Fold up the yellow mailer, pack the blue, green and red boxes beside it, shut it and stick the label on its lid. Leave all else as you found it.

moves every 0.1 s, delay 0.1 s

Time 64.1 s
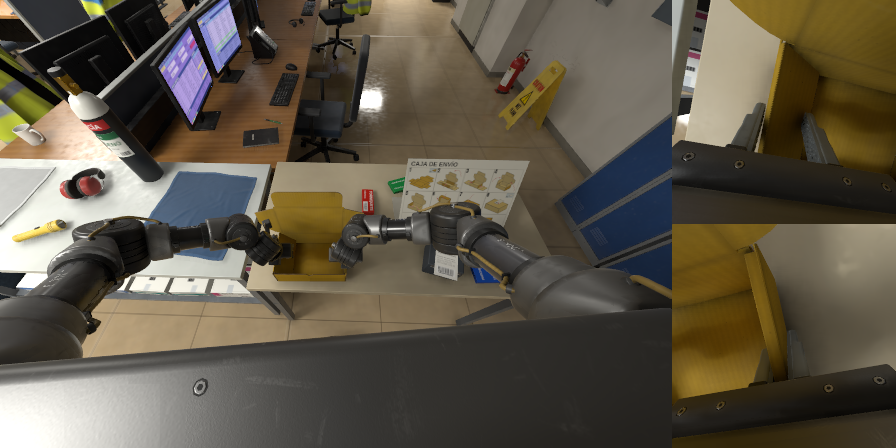C557 R510701343500594535600500499009e568609319 L453693343501593538600499499045e394601303 E496557

L492519500500500501497
L493511500
L494503501500500500480
L495500501
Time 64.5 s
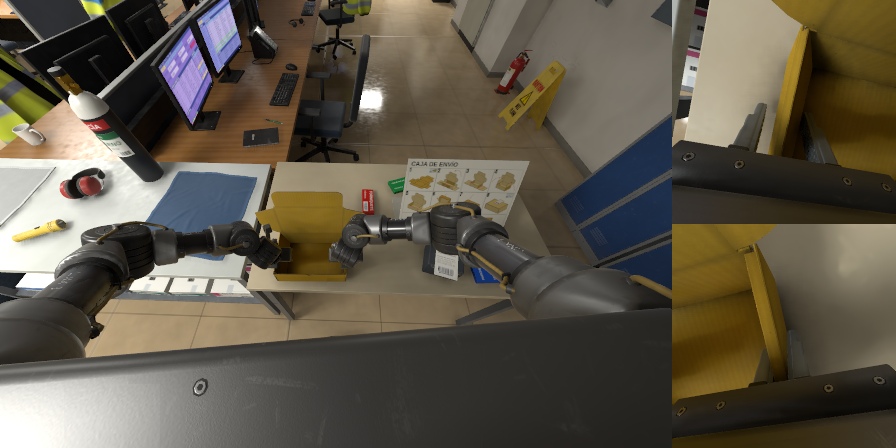C557 R510701343500594535600501499009e568609319 L451699343500593538600500499035e395603302 E496557

hold
hold
hold
L496499502500500501477
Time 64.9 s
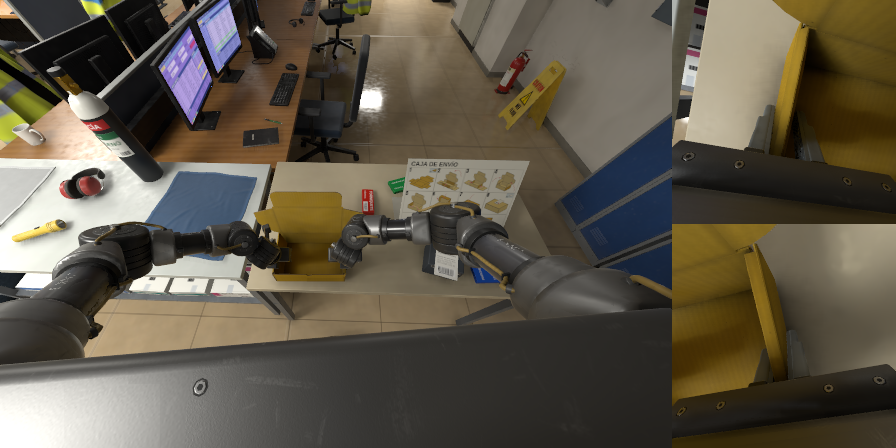C557 R509701343499594535600501499009e569609319 L451699343501593537600499499023e395603302 E496557

hold
L500498501
L501497501
L501496501
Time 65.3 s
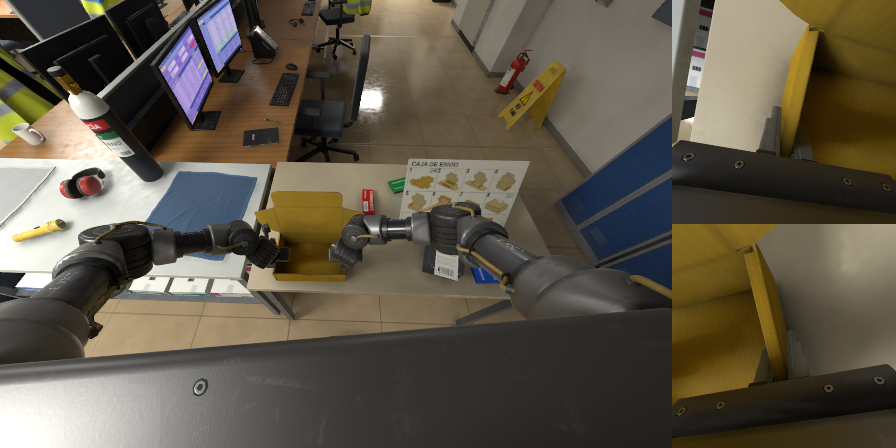C557 R510701343500594535600501499009e569609319 L450698343499593537600501499009e395603302 E496557

hold
hold
hold
hold
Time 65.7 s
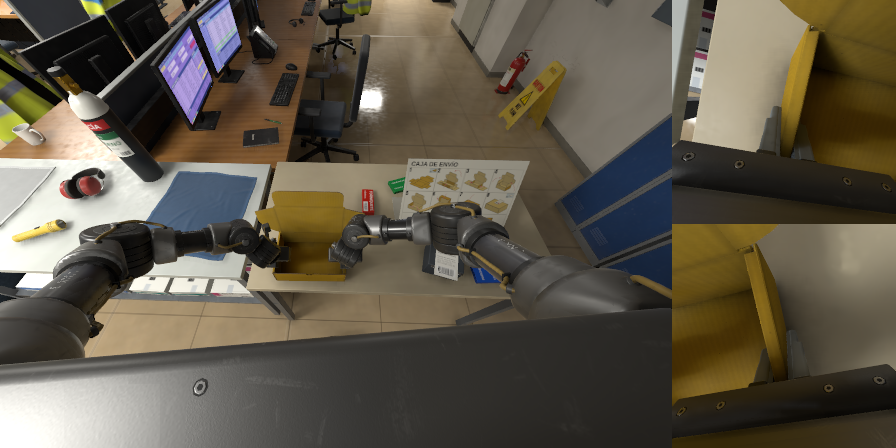C557 R510701343499594535600501498009e569609319 L450698343499593537600502499008e395602302 E496557

L500504501500501498509
L500509502501502498500
L499512501
L499512501500501500500
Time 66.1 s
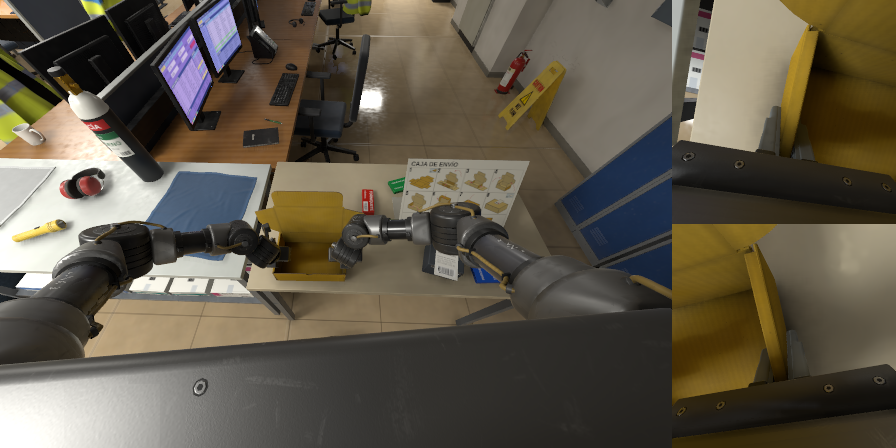C557 R510701343501594534600500498009e569609319 L450699344501593538600500498009e395603302 E496557

L499514500
L499516500500501500509
L499516501
L499516501501501500510
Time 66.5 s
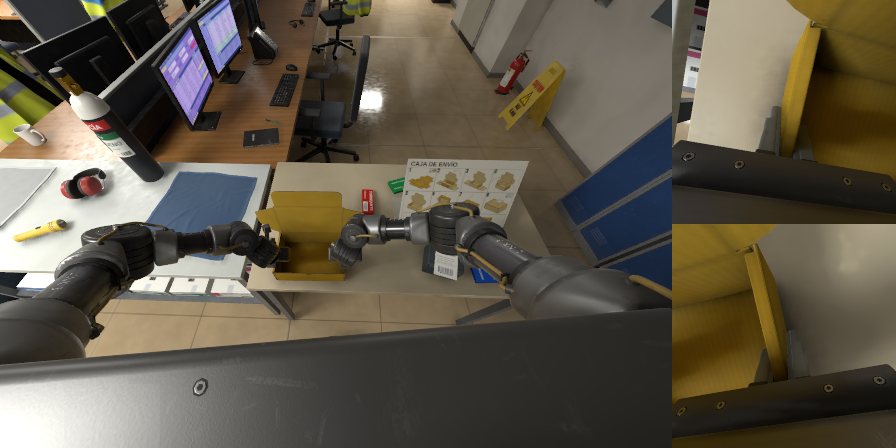C557 R510701343500594534600500498009e568609319 L450701344501593536600500498010e395603302 E496557

L499514502502500500505
hold
L498514503
L498515503505500501500
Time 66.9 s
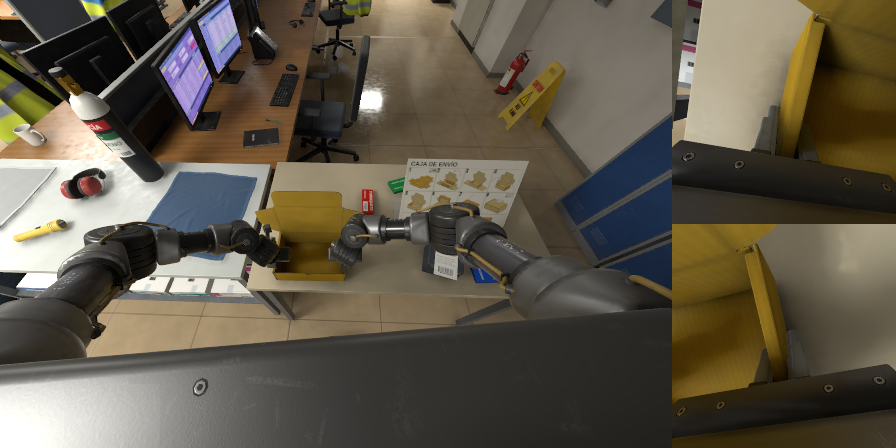C557 R510701343500594534600500498009e568609320 L450702344502594533600499497015e396604303 E496557

L498516503
L498517503
hold
L498517504
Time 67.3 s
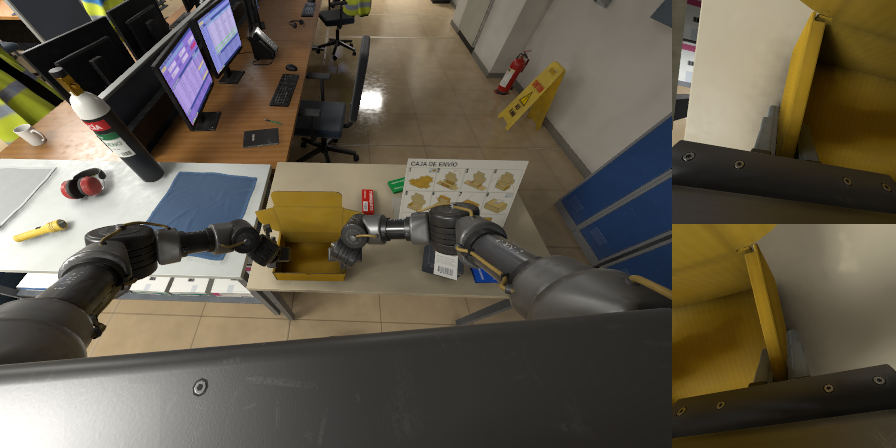C557 R510701344500594534600500498009e568609320 L450702344501595532600499497015e396604303 E496557

hold
hold
R501500502504500500527 L498510504507500501521
R501491502504500500529 L498502504507500501523
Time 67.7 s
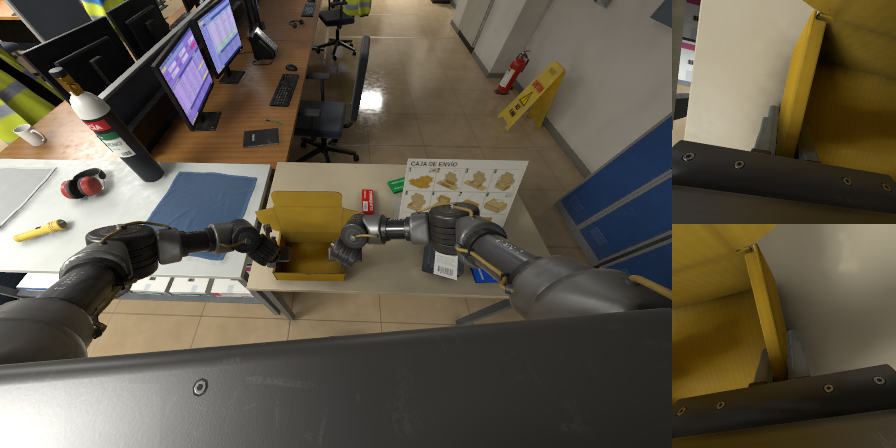C557 R510701344500594534600500498009e568609320 L450702344501595532600500497015e396604303 E496557

R500472502 L499481504e489490501
R499453502502500500514 L500459504506500500508
R501444501e499476516 L499442503
R508448500e498464523 L496443499501498499500
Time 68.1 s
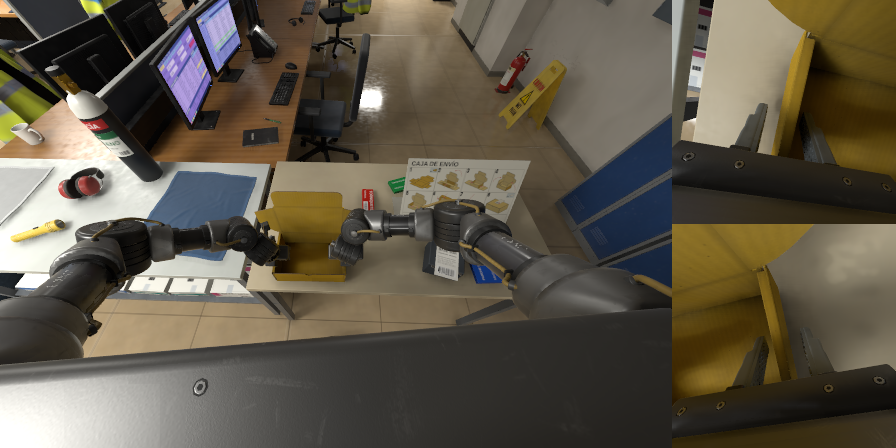C558 R510691342500593536600501498040e570606319 L450694343501593536600500497040e394600302 E496557

R526466498499500499500e513458524 L487455496493490494500
R545485498496500499500e532460519 L477469495485480489500
R558498497494500499500e548468510 L470480497479473485500
R561501496494500500500e556478500 L469483500477471484472
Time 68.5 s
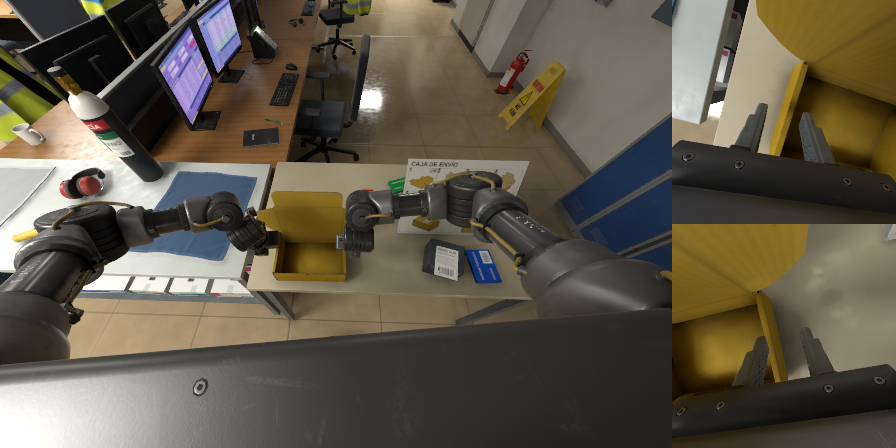C557 R519677342501593536600500498040e576593329 L446676343504596529599493510040e387591304 E496557

R561501495494500500500 L469484504476471483500
R561500494494500500540 L471483508476471483460
R560500495495500500540 L474483512476471483500
R560501496495500500540 L479483514476471483500e501483509
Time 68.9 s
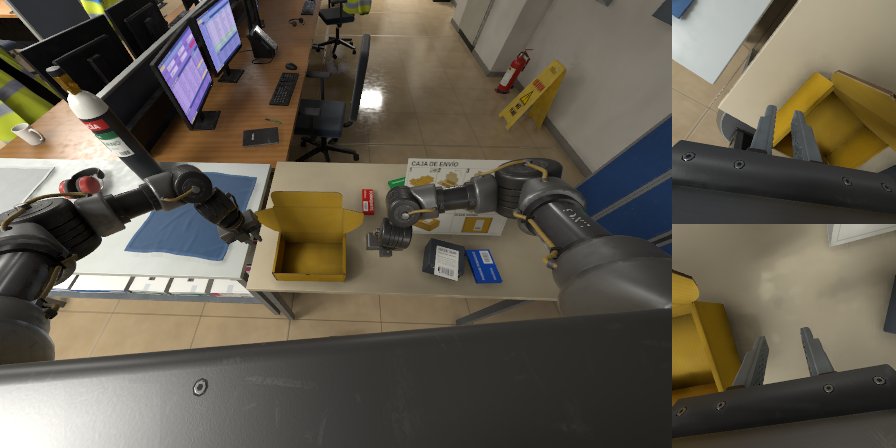C557 R542677340501596528600500498040e598585326 L434669344520598503584481551013e379584301 E496557

R561501496495499500540 L483482518476470483500e508479516
R561500496494499500540 L486481523476471483500e519479523
R559500496495500500540 L490482524477472483500e529485528
R558501496495500500540 L491483525478473484500e540487531
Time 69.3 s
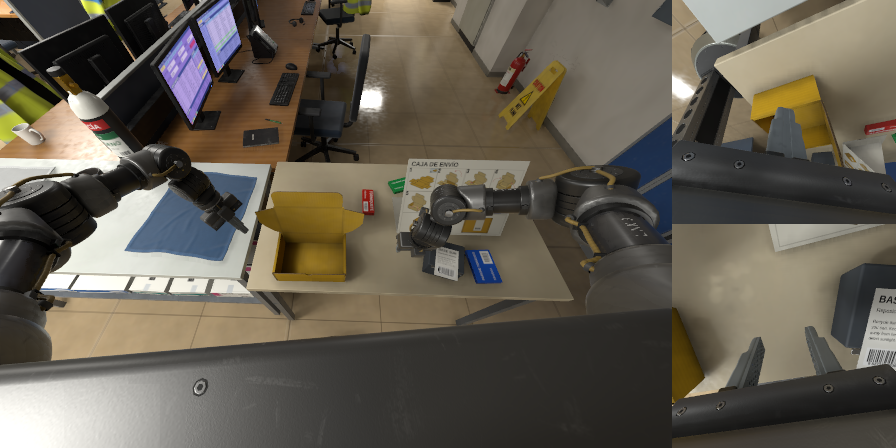C557 R566677338500598522600500499057e620580316 L427663351544588485553488584000e382578307 E496557

R558500496495500500538 L493487519486481490500
R559500496495500500500 L496493511
R560500495495500500500 L500499502499498499500
R559500494495499500500 L500500499
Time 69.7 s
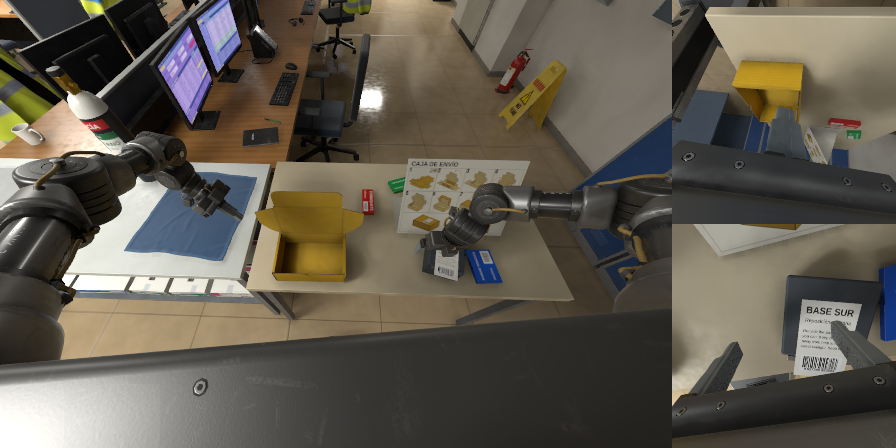C557 R591677336500599514600500499109e638573301 L424658358561577482528500596000e393574315 E496557

R560499495495499500500e522484476
R559500496495500500500
R559500496495500500500
R559500496495500500500
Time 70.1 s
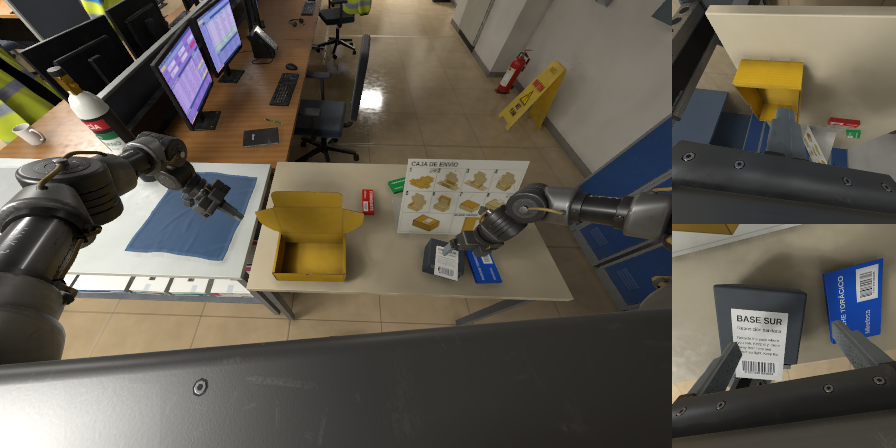C557 R612677335500600508600500500109e645569294 L424658358562577482528500596000e393574315 E496557

R560499496495500500500
R557499496495500500500
R539500497
R517500498
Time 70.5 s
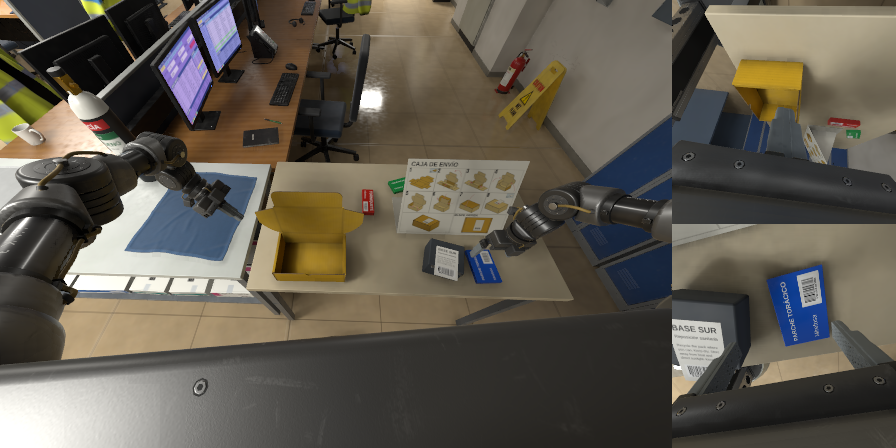C557 R637677333499600500600501500109e649566288 L424658358561577482528500596000e393574315 E496557

hold
hold
hold
R500500500
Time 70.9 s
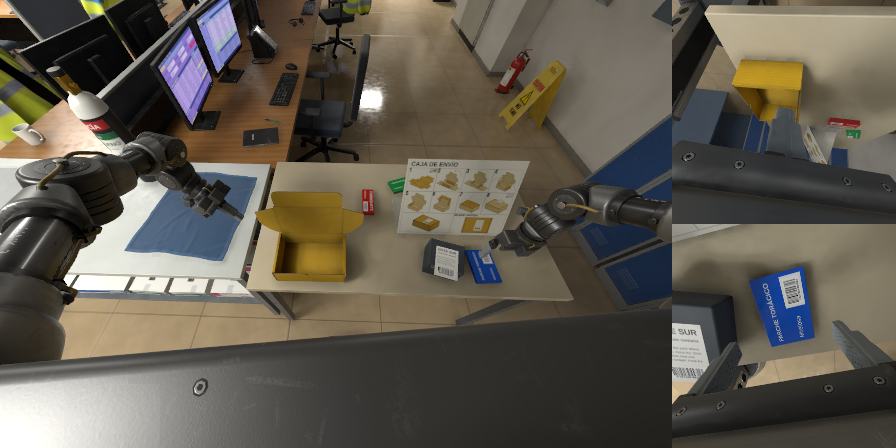C557 R640677333500600500600500500109e649566288 L424658358561577482528500596000e393574315 E496557

hold
R501500500
hold
hold
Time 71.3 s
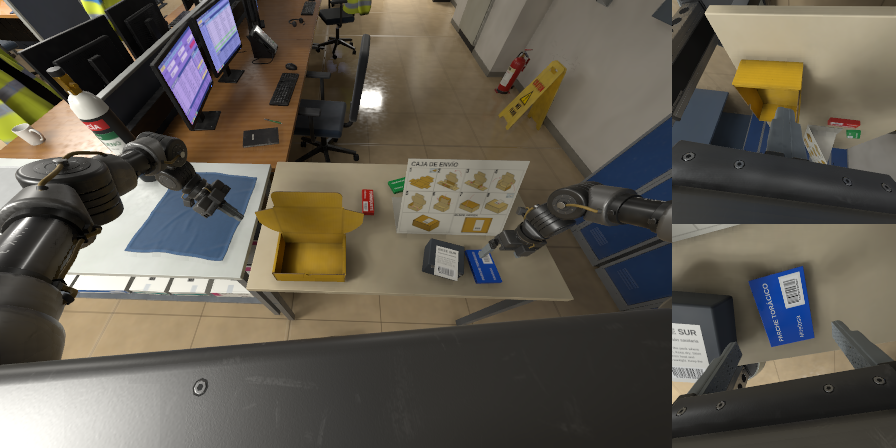C557 R640677333500600500600500500109e649566288 L424658358561577482528500596000e393574315 E496557

R500500499
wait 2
R501521501
R501542501500499500500
R500554501
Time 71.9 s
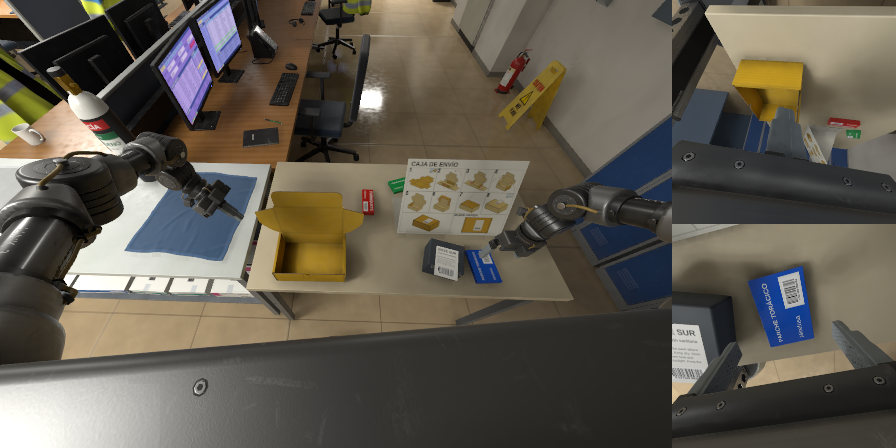C557 R640679333500600500600500500109e648568288 L424658358561577482528500596000e393574315 E496557

R500550502
R500540501
R500529500
R500516500
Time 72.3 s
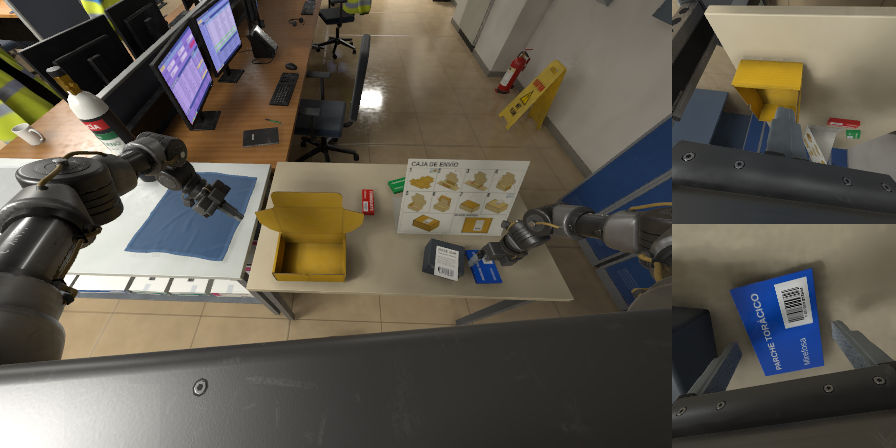C557 R640699333499600499600501501109e641580294 L424658358561577482528500596000e393574315 E496557

hold
hold
R500500499500499500460
R500500499500499500460
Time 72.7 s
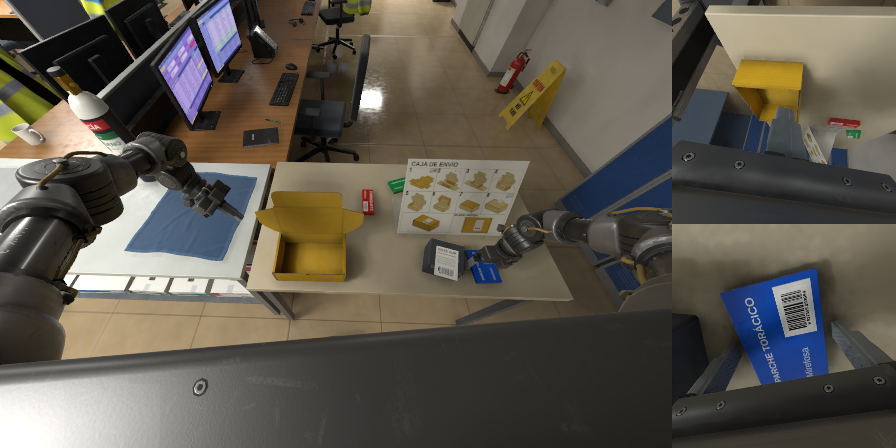C557 R640703333500600500600500501109e639584295 L424658358561577482528500596000e393574315 E496557

R500500500500500500460
R500499500500500500460
R500499500500500500460
R500500500500500500490
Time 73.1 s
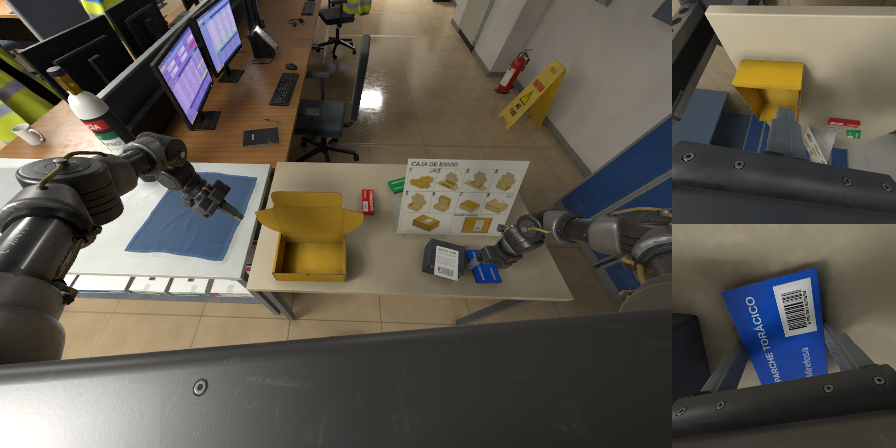C557 R640703333500600500600500501087e639584295 L424658358561577482528500596000e393574315 E496557

R500500500500500500490
R499500500500500500490
hold
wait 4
R500477500e511480496
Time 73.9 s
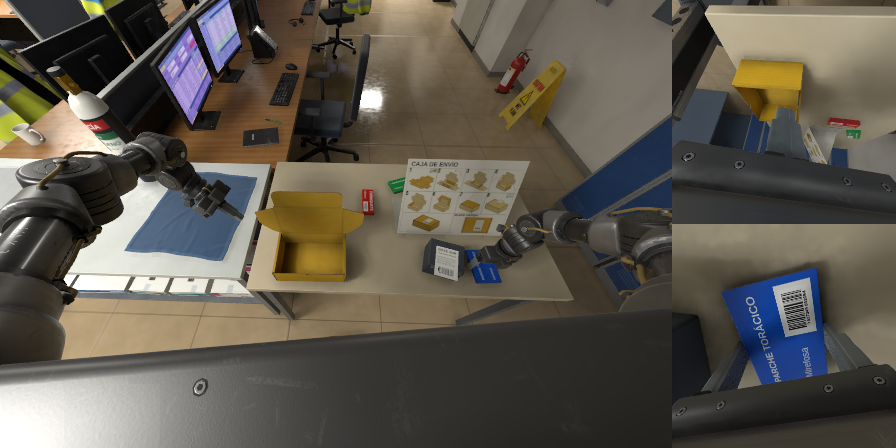C557 R640703333500600500600500501087e639584295 L424658358561577482528500596000e393574315 E496557

R500454500e520464492
R500439499
R494443496499502500500
R480460491499511500500
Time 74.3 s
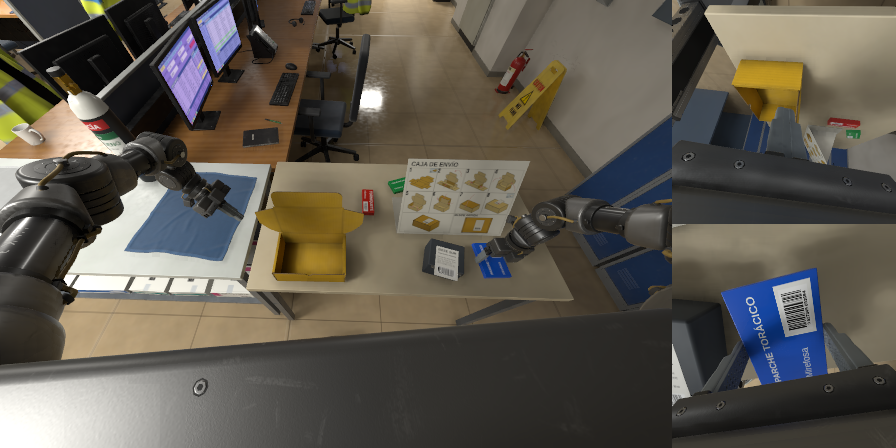C557 R640686333500600500600500501087e645573292 L424658358561577482528500596000e393574315 E496557

R464479486500520500500
R453493480500526500500
R448497479500528500500
R447498478499529501500
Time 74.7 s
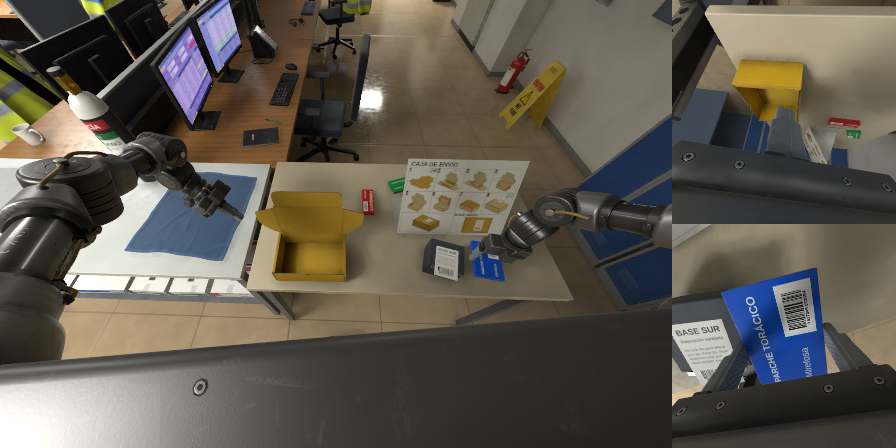C557 R623678326500600500595500470087e649568287 L424658358561577482528500596000e393574315 E496557

R446498478499529501500
R447498478500528500500e490510513
R447499478500529500500e487511517
R447499478500529500500e483513521
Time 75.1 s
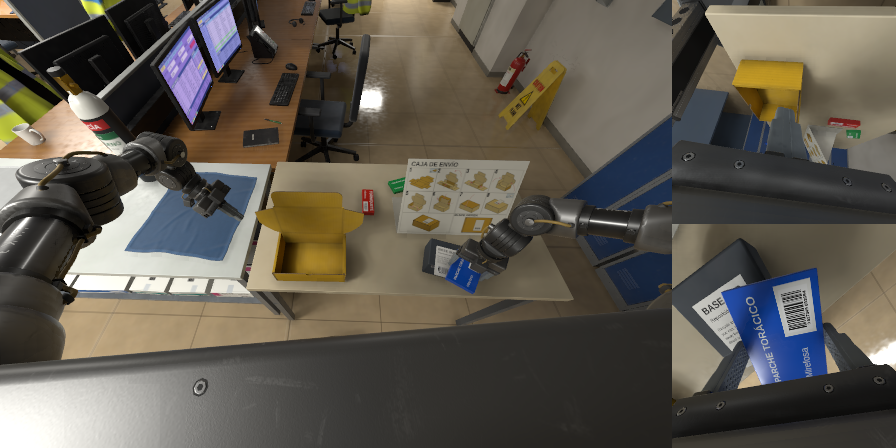C557 R605678319500600500580500440087e646571290 L424658358561577482528500596000e393574315 E496557

R447499478499529500500
R447499478500529500500
R448499478500529500500
R447499477500529501500
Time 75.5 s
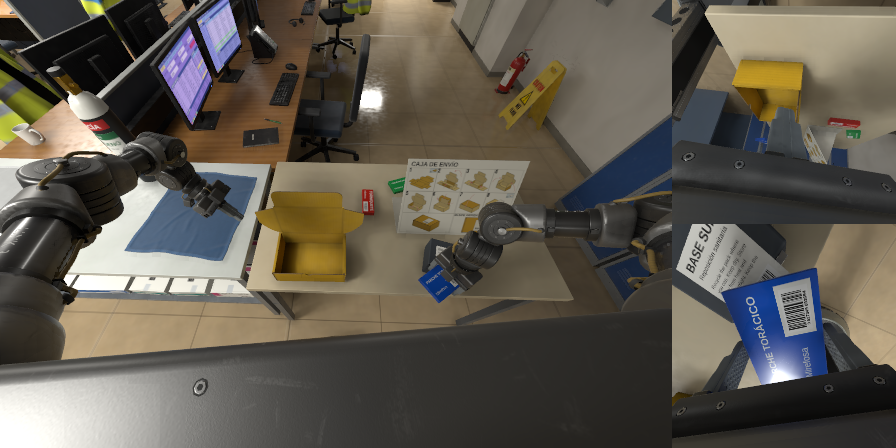C557 R584677310500600500551500414087e639577299 L424658358561577482528500596000e393574315 E496557

R447498478500529501500
R447499478499529500500e450520536
R446499478499529500500e438512543
R447498479500528500500e429503545
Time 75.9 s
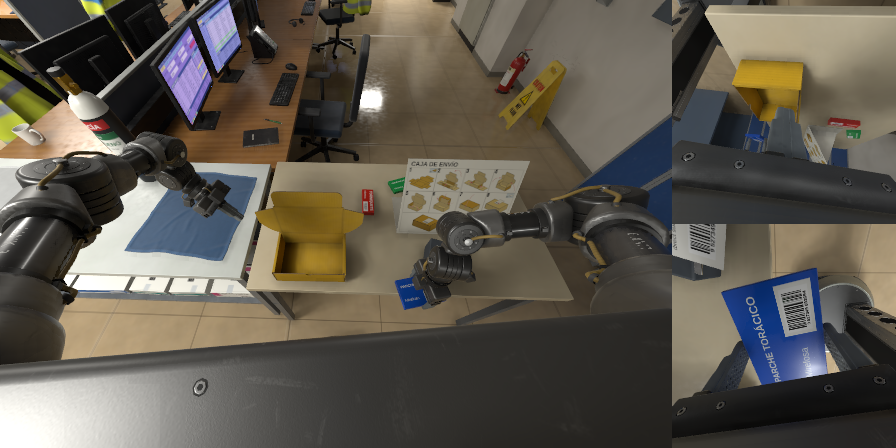C557 R564677302500600500515500401087e623586311 L424658358561577482528500596000e393574315 E496557

R447498479500529500500e421499542
R448498479499529500500e416498534
R448498478499529500500e412497527
R448498477499529500500e415499517
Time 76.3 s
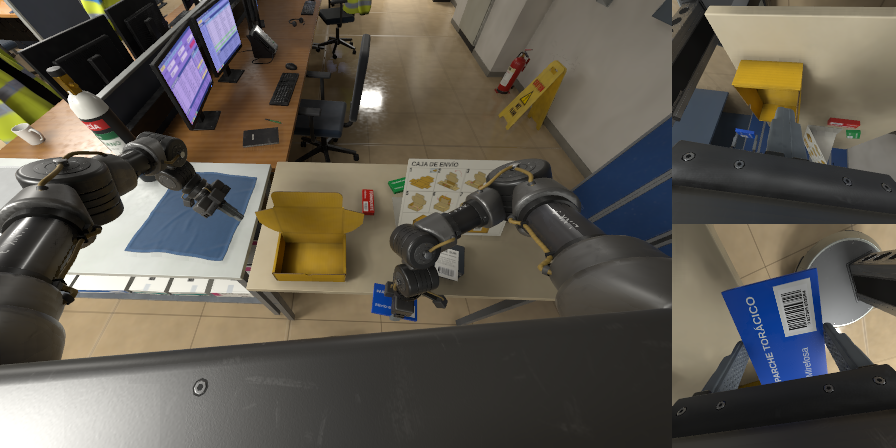C557 R543676294500600500476500403087e594587327 L424658358561577482528500596000e393574315 E496557

R451498479500527500500e421500508
R468499486500518500500e449500502
R486499494
hold
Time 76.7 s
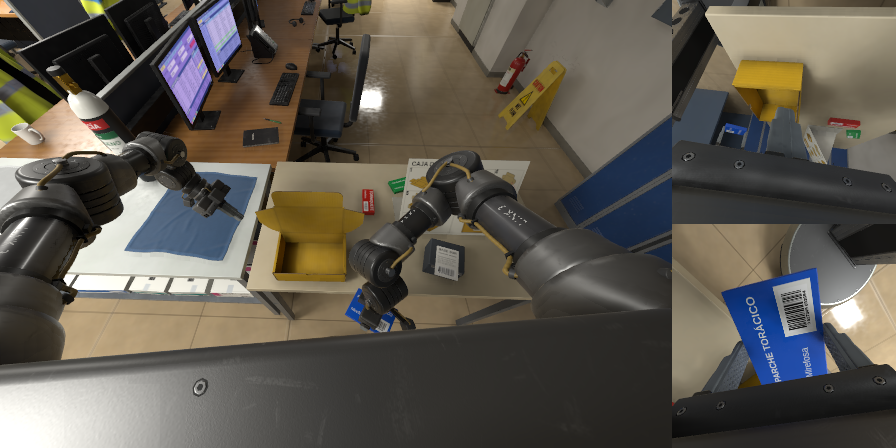C557 R528676287500600500449500414087e565587332 L424658358562577482528500596000e394574315 E496557

hold
hold
hold
hold
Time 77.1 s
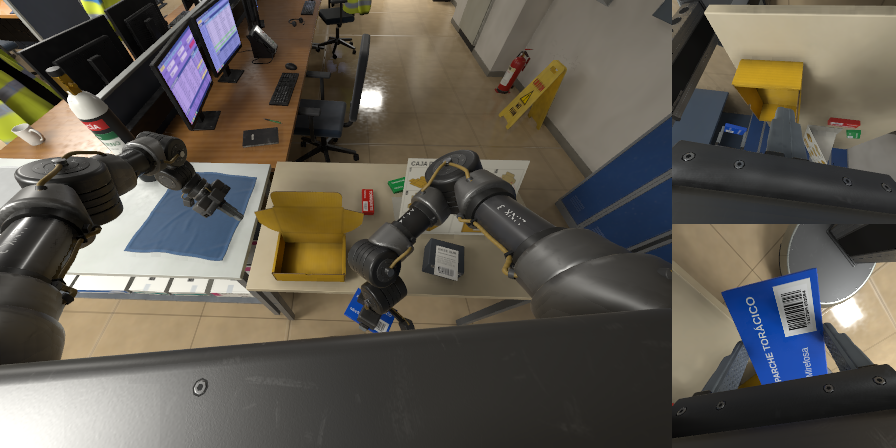C557 R527676287500600500448500414087e563586331 L424657358561577482528500596000e392574315 E496557

hold
R500500499
R500500500
hold
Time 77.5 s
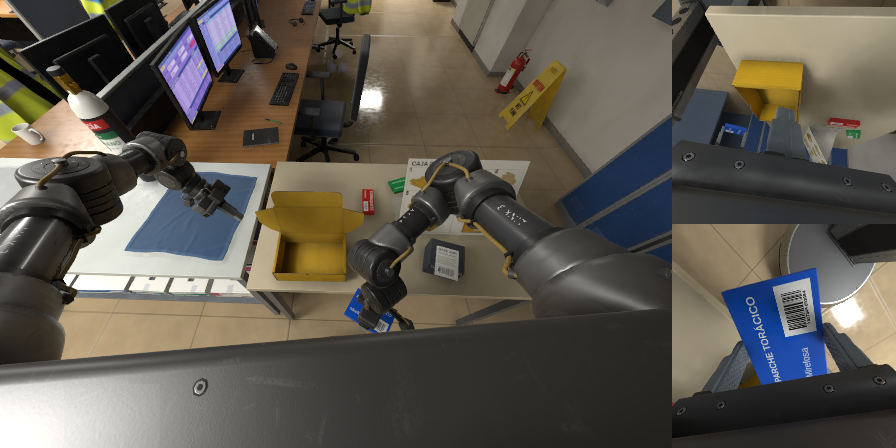C557 R527676287500600500448500414087e564586332 L424657358562577482528500596000e393574315 E496557

hold
hold
B502500503
B508500513
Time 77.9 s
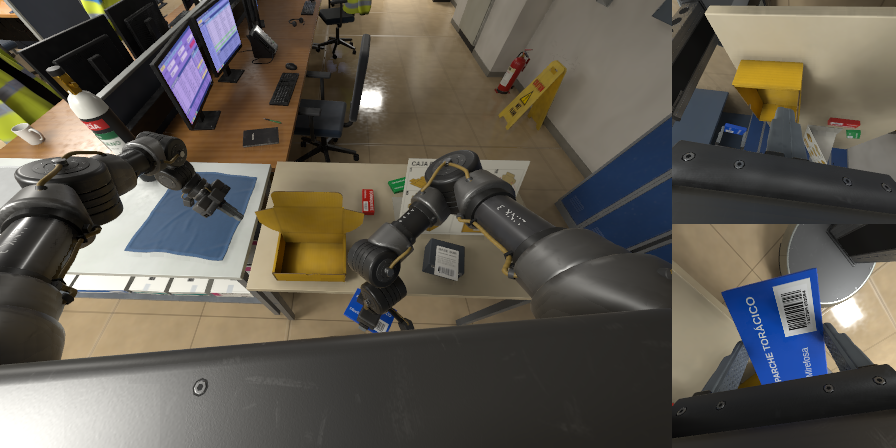C557 R527676287500600500448500414087e563586332 L424657358561577482528500596000e393574315 E496557

B516500528
L497502501 B524501542
R497500502 B531501552
B538502561
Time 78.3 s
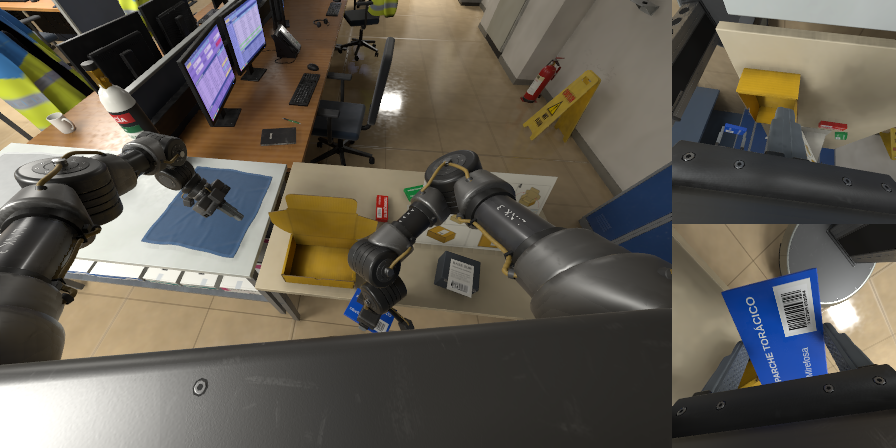C557 R526676287500600500448500414087e563586332 L423657358561577482528500596000e392574316 E496557

L499500501 B541502568
B542502573
B543503574
B541503572
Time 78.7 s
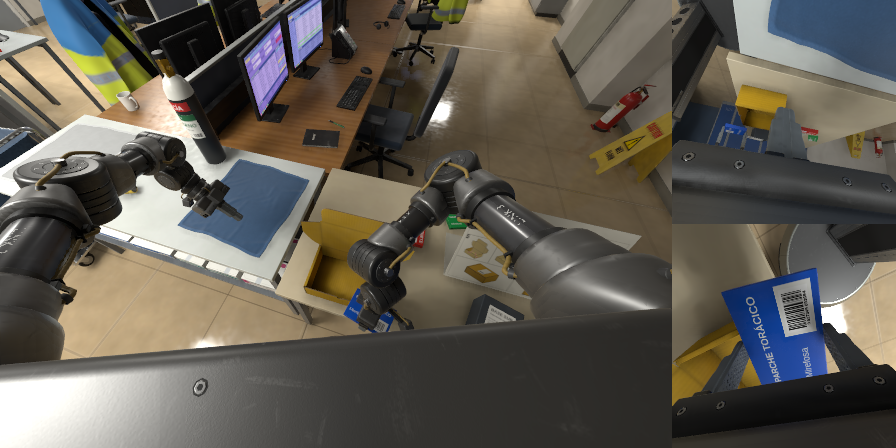C557 R526676287500600500448500414087e566586327 L423657358561577482528500596000e395574315 E496557

B537502566
B531502555
B524501543
B517501530
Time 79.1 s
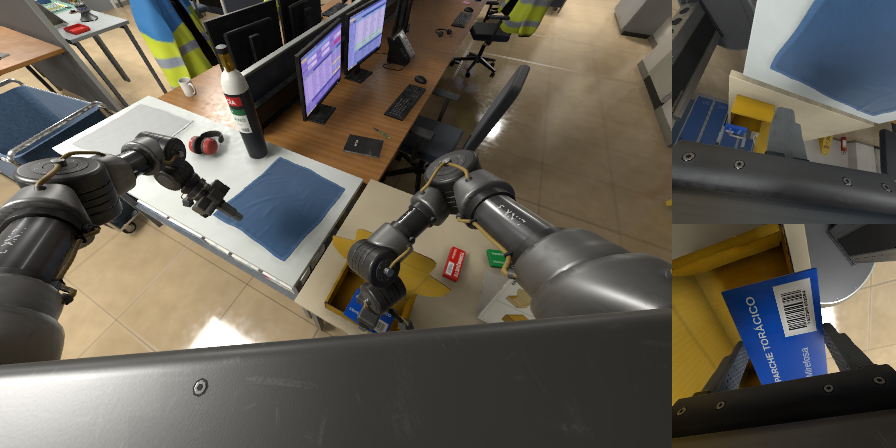C558 R527676286500600500448500414087e566586328 L424658358562577482528500596000e395574315 E496557

L503498498 B508500514
L504499499
L503499499
hold
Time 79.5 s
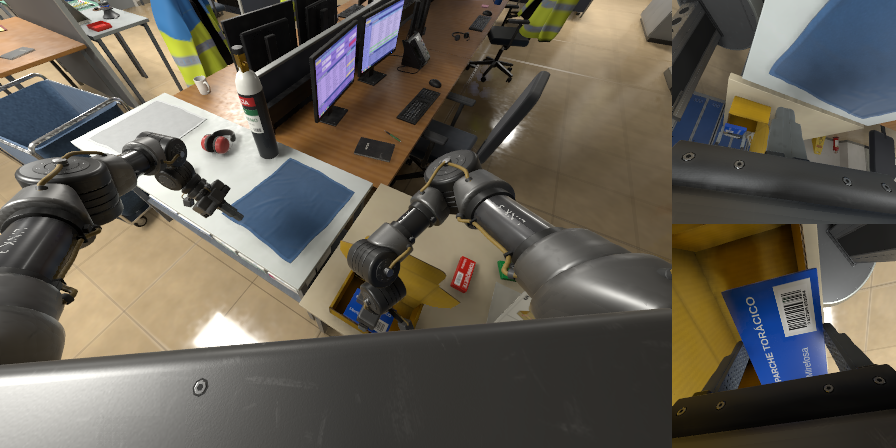C557 R527676287500600500448500414087e563586331 L424658358562577482528500596000e393574315 E496557

R500500500
hold
hold
hold
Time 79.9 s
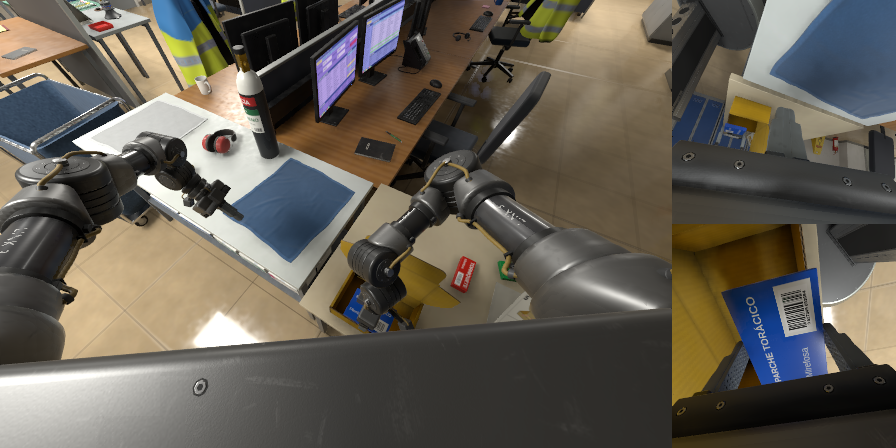C557 R527676287500600500448500414087e564586331 L424658358562577482528500596000e393574315 E496557

hold
hold
R498500500500499500500 B500500497
R497500501 L501500501 B500500494
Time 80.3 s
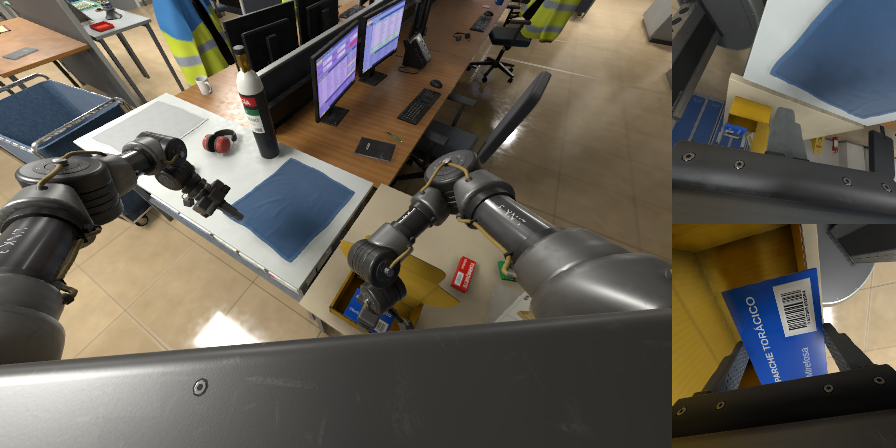C557 R527676287500600500448500414087e563586332 L424657358561577482528500596000e393574315 E496557

R497500501500499500500 L504500503500501500500 B500500490
R498500501500499500500 L507500504 B500500487
R497500501500498500500 L510499504500502500500 B500500483
R496499502500498500500 L509500504 B500500481
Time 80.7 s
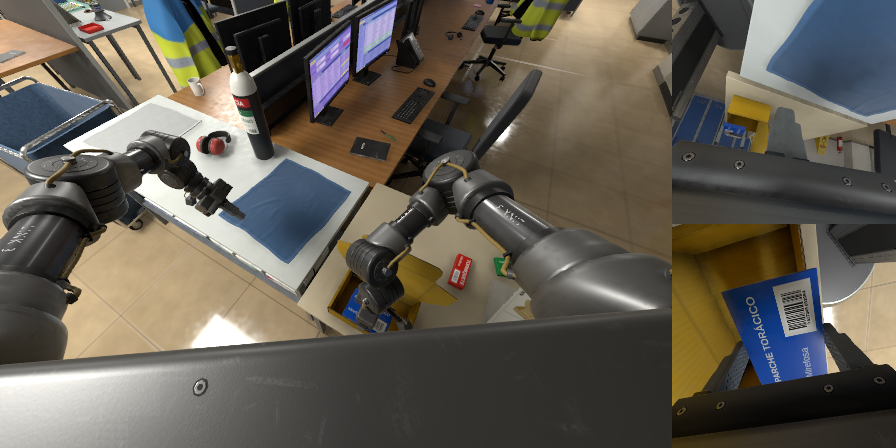C557 R526676287500600500450500414087e562586332 L426658359561577481529500596000e395574316 E496557

R494499502500497500500 L508500504500502500500 B500500480
R492500502500497500500 L506500503 B500500479
R491500502500496500500 L505500502500501500500 B500500477
R491500502500496500500 L504500502 B500500477
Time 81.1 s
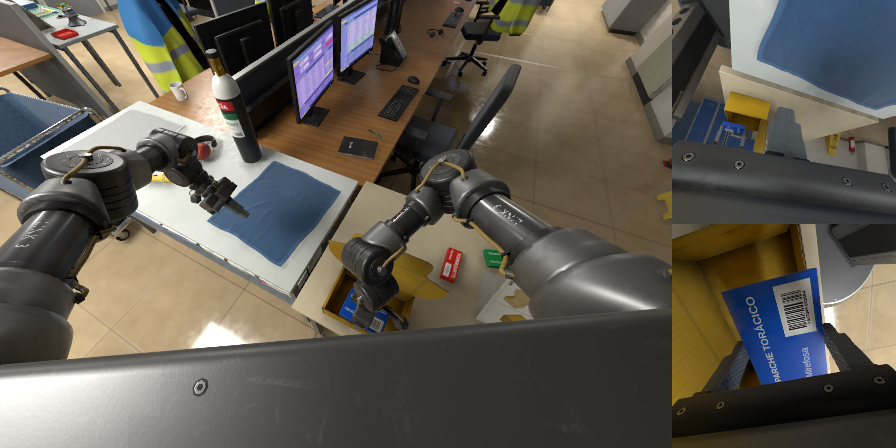C557 R522676288500600500454500411087e560586331 L429658361561577480531500595000e400574319 E496557

R491499503500496500500 L503500501500501500500 B500500477
R490500503500496500500 B500500478
R489500502500495500500 B500500479
R489500502500496500500 L498500499 B500500481
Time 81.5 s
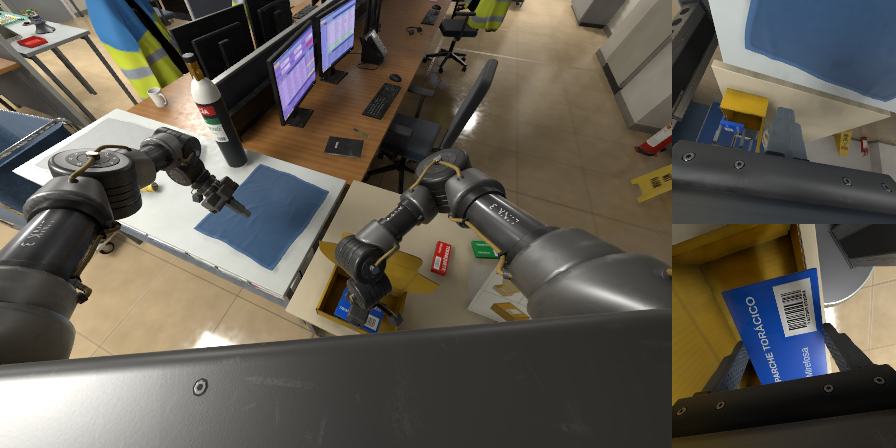C557 R519676289500600500458500409087e557585332 L429658361561577479532500595000e400574318 E496557

R490499502500496500500 L496500498500499500500 B500500483
R491499502500496500500 L495500497 B500500486
R492500501500496500500 L494500496500498500500 B500500490
R493500501500497500500 L493500496 B500500493
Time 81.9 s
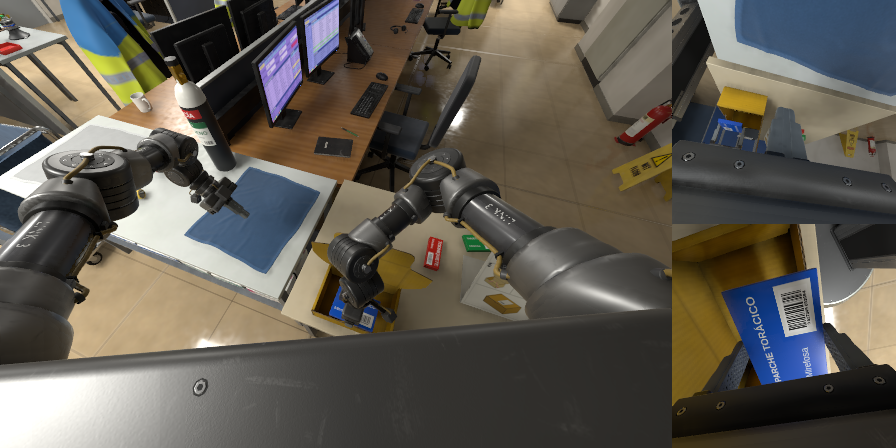C557 R515676290500600500464500407087e554585332 L428658360561577480531500595000e399574318 E496557

R494500500 L491500495500498500500
R495499500500498500500 L492499496
R496500500 L493499496500499500500
L495499497500499500500
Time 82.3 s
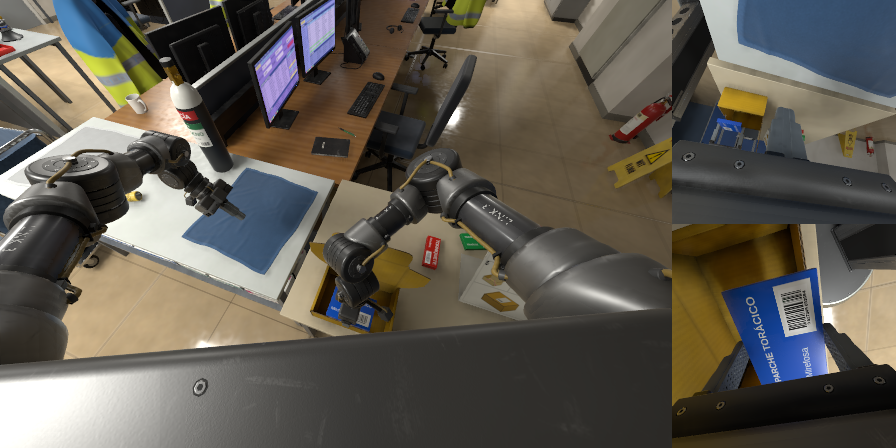C557 R513676290500600500467500406087e553585331 L425658359561577481529500596000e395574316 E496557

R499500500
hold
hold
R500506514507500498500e488497499
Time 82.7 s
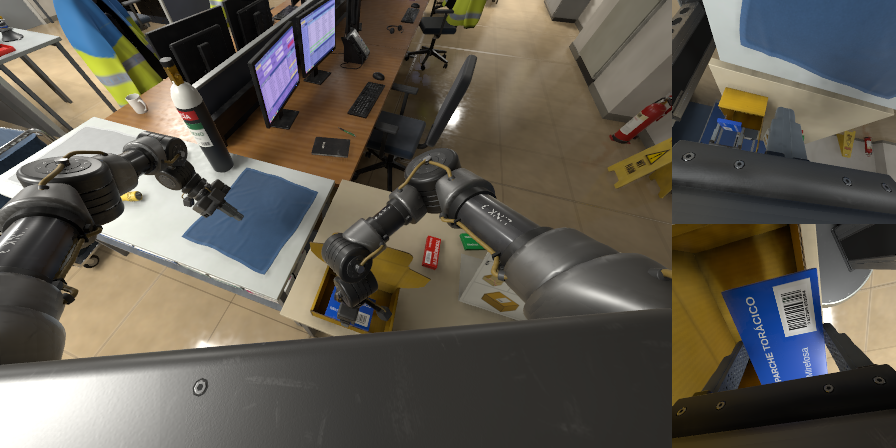C557 R513676290500600500467500406087e552585331 L424658358561577482528500596000e393574315 E496557

R500514527512500496500e480497497
R501529527511500496500e488508495
R502540518e503522491
R503545509e512528490
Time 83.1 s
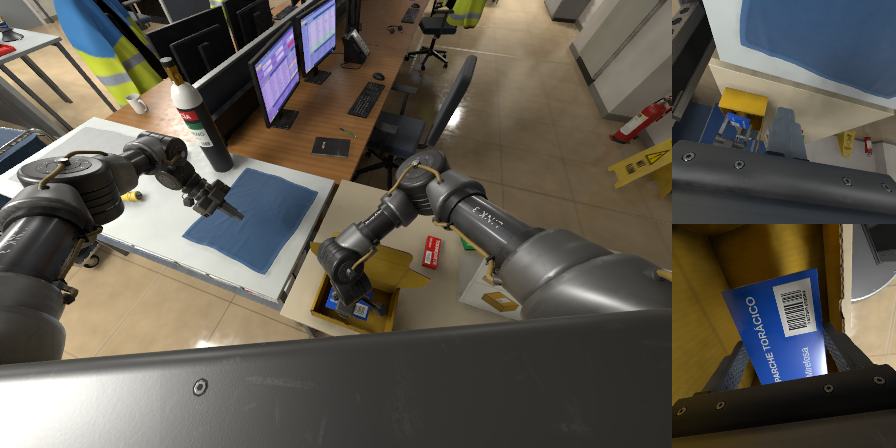C557 R513683299504599511467512406087e548585330 L424658358561577482528500596000e394574316 E496557

R503541507e516529488
R503533504e514525489
R501524502500500501512e513522490
R500513501e509513494
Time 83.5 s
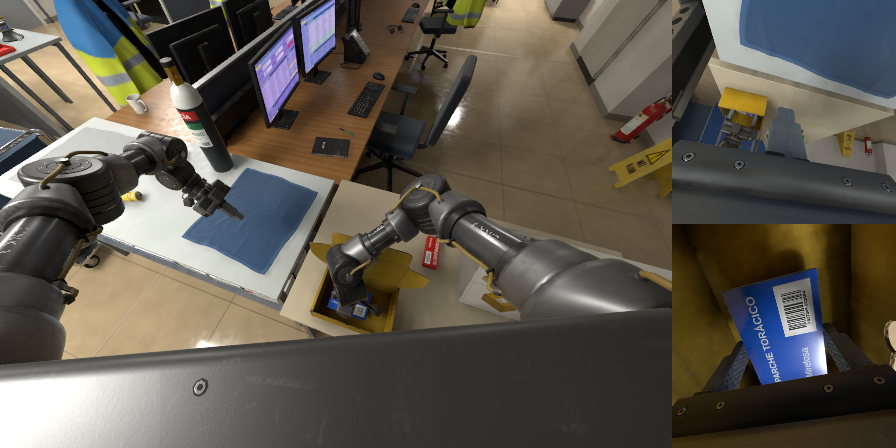C557 R513700301504599511467512406087e553598325 L424658358561577482528500596000e393574315 E496557

hold
hold
R500496499
R499477497
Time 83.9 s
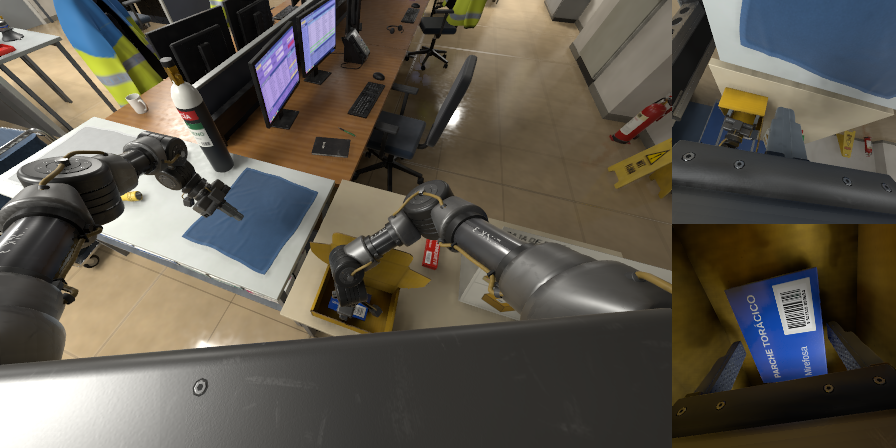C557 R514700301504599511467512406099e554599324 L424658358561577482528500596000e393574315 E496557

R499455495
R499444493e484462517
R505447490e481456518
R521464486499500502500e503470514
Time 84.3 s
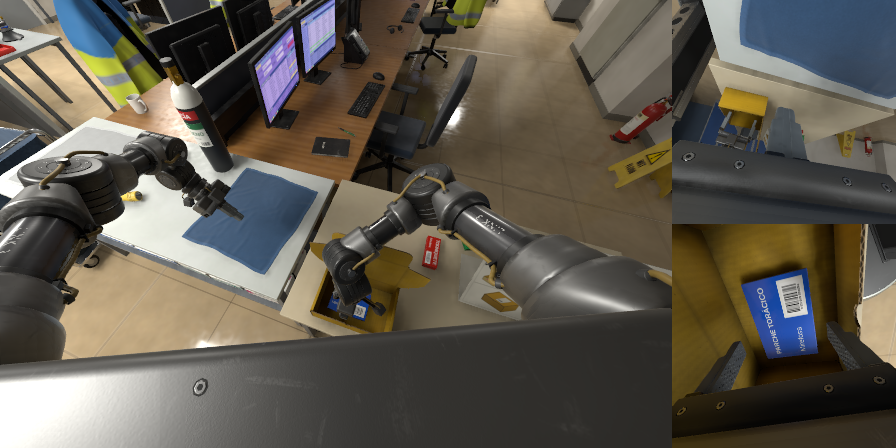C557 R514682299503599512467512406099e550587330 L424658358561577482528500596000e393574315 E496557

R538481481497500505497e535489510
R551494478496499507500
R556499478496499509500
R557501478496500509500
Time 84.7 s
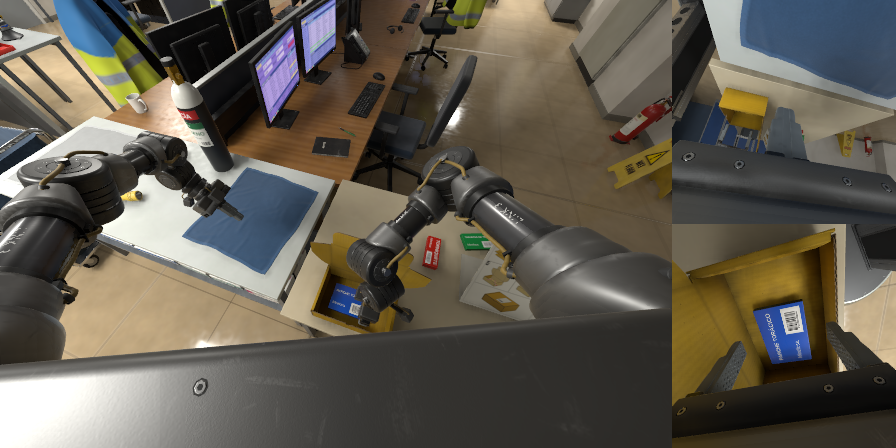C557 R531677291495600508467506406096e570586332 L424658358561577482528500596000e393574315 E496557

R555501478497500509500
R551501480499500508500e618509456
R548502482501500508500e621504435
R547503486502500509500e618496413
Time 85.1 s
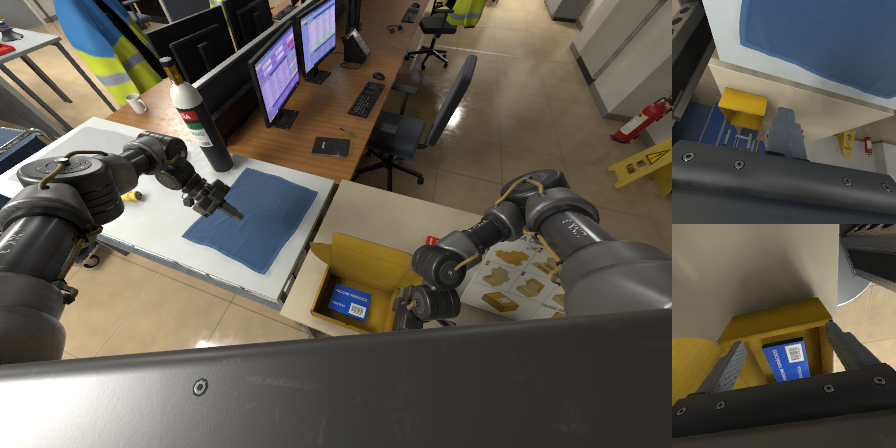C557 R551678283484598506467500406096e613590316 L424658358561577482528500596000e393574315 E496557

R549503491503500509500e608486400
R550503502503500508500
R549503516503500505500
R543503532502500502500
